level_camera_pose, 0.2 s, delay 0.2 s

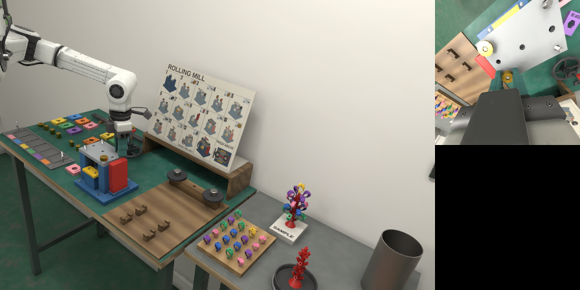R -260 587 1021, 0 100 0, -51 0 86, 24. Base. Camera 741, 6 46 89, 99 -12 0
R435647505500600500449500586024 B500500500

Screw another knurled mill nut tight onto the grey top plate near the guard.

R435645505500600500450500587033
